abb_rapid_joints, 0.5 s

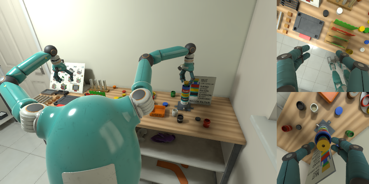R joints 118 36 99 78 74 96 72, 376 -618 229, 0 -1 -100, 95 31 0, 43, tips 0 -31 145, 12 30 147, -12 29 147. L joints 103 69 -56 91 -86 99 -52, 546 245 284, 25 -5 -97, -16 -99 1, 70, tips 0 44 145, 12 -43 146, -12 -43 146. Torso joints 458. Base. Camera -528 -148 708, 87 -11 -49, -16 -99 -6
T_ROB_R: MoveAbsJ [117.7,36.2,98.9,77.8,74.4,96.2,71.9], vmax, fine, tool0;
T_ROB_R: g_MoveTo 43.2;
T_ROB_R: Set_thumb [0.0,-30.7,145.4];
T_ROB_R: Set_index [11.5,29.9,147.0];
T_ROB_R: Set_middle [-11.5,29.4,146.7];
T_ROB_L: MoveAbsJ [102.8,69.4,-56.0,91.5,-86.2,99.3,-52.4], vmax, fine, tool0;
T_ROB_L: g_MoveTo 69.7;
T_ROB_L: Set_thumb [0.0,44.0,145.5];
T_ROB_L: Set_index [11.5,-42.6,146.4];
T_ROB_L: Set_middle [-11.5,-42.8,146.3];
Set_torso [457.8];
Set_base [0.0,0.0,0.0];

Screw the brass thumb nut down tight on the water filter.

T_ROB_R: MoveAbsJ [123.3,37.7,104.7,77.2,67.5,90.4,12.6], vmax, fine, tool0;
T_ROB_R: g_MoveTo 43.5;
T_ROB_R: Set_thumb [0.0,-30.8,145.4];
T_ROB_R: Set_index [11.5,30.0,146.9];
T_ROB_R: Set_middle [-11.5,30.3,146.7];
T_ROB_L: MoveAbsJ [102.8,69.4,-56.0,91.5,-86.2,99.2,-52.4], vmax, fine, tool0;
T_ROB_L: g_MoveTo 70.2;
T_ROB_L: Set_thumb [0.0,43.7,145.6];
T_ROB_L: Set_index [11.5,-42.1,146.4];
T_ROB_L: Set_middle [-11.5,-42.3,146.4];
Set_base [0.0,-0.1,0.0];
